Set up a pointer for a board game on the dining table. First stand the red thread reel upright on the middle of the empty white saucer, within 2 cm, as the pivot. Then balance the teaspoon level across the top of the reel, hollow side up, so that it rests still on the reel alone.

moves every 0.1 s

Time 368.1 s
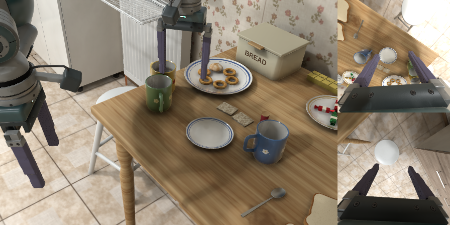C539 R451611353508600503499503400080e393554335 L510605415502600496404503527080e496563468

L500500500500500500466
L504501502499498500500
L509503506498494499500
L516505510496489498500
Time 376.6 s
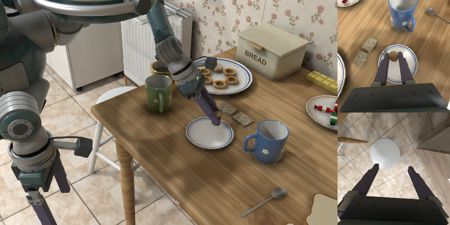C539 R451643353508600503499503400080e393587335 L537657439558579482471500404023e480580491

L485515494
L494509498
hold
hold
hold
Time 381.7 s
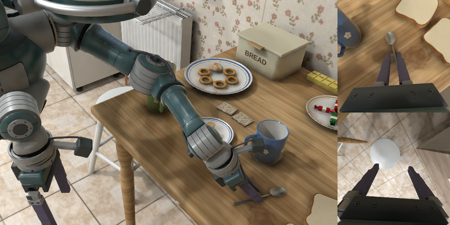C539 R451643353508600503499503400080e393587335 L557670385560580508514500401015e491611425

L498500504500497500500
L499500502500498500500
hold
hold
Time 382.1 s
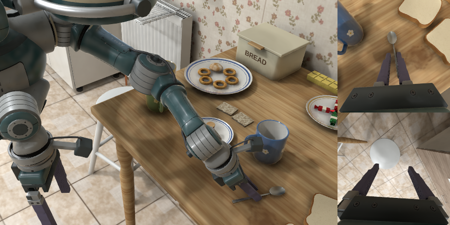C539 R451643353508600503499503400080e393587335 L556670385560580510516500401015e492612426

L500500500500498500500
L500501500500496500484
hold
hold
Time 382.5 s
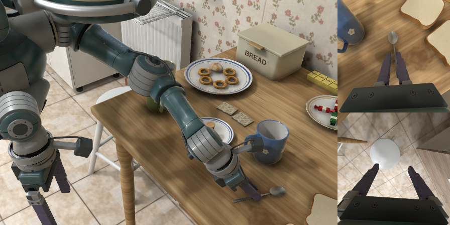C539 R451643353508600503499503400080e393587335 L557670386559580512520500402010e491611424

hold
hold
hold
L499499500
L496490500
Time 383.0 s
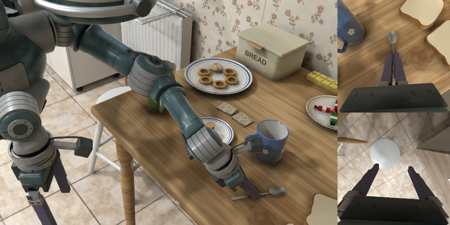C539 R451643353508600503499503400080e393587335 L556670385559580512520500402005e491611424

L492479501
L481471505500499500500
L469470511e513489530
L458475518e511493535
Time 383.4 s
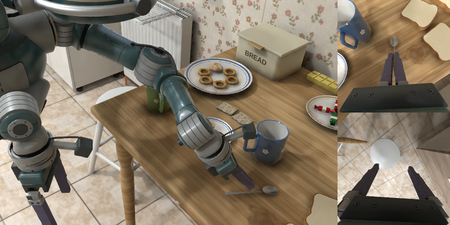C539 R452643353508600503499503400080e393587335 L550660387560579512520499402001e495609432

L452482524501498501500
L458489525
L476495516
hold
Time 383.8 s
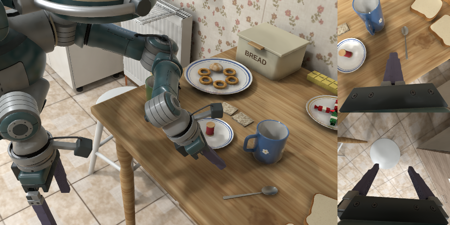C539 R451643353508600503499504400080e393587335 L535655395559579513521500402000e497608443

hold
L507504495500500500524
L513508490500501500500
L520512485500502500500
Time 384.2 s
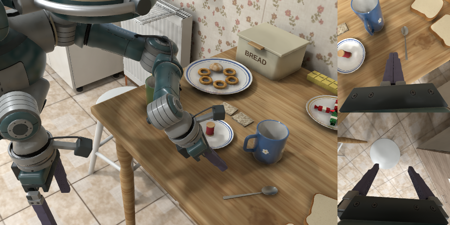C539 R451643353508600503499503400080e393587335 L537657394559580513521500402004e497608441

L522513483
L523515484500502500500
L523517485
L522520489499502500500
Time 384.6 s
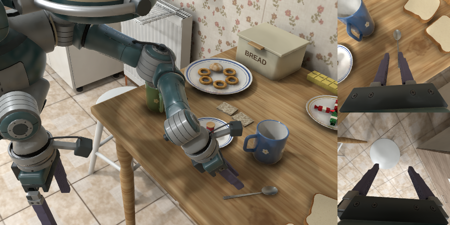C539 R451643353508600503499503400080e393587335 L545662388559580512520501402024e495610433

L519521493499502500500
L514519497
L509514499
L505508500500501499500
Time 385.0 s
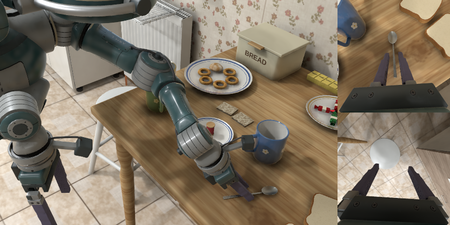C539 R451643353508600503499503400080e393587335 L551669386559580511518500402024e493612428

hold
hold
L500501501500500500476
hold
hold
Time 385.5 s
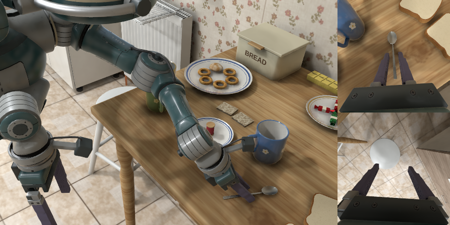C539 R451643353508600503499503400080e393587335 L552670386559580510517500401024e492612429

hold
hold
hold
hold
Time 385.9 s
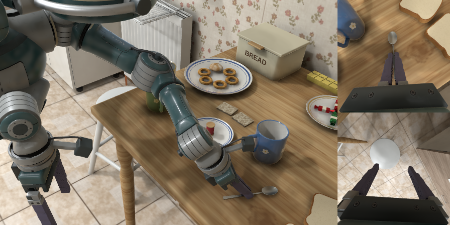C539 R451643353508600503499503400080e393587335 L552670386559580510517500401005e492612429

hold
L500500500
L499492500
L496481501
L486470505500499500500
L475466511500498500500
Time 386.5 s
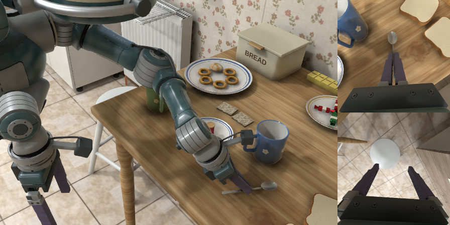C539 R451643353508600503499503400080e393587335 L550664386559580510517500402005e494610432

L462472518500498500500
L454480525500498501500
L453486534
L459489541501498501500e504489538
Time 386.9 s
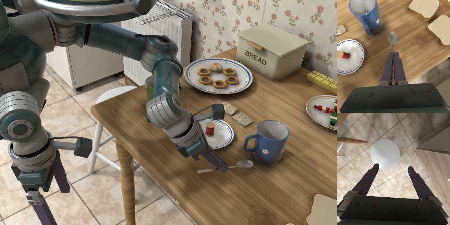C539 R451643353508600503499503400080e393587335 L534655395559580511519499402005e497608444

L467492549501497500500e502485543
L474493554
L481495559501497501500
L488495560
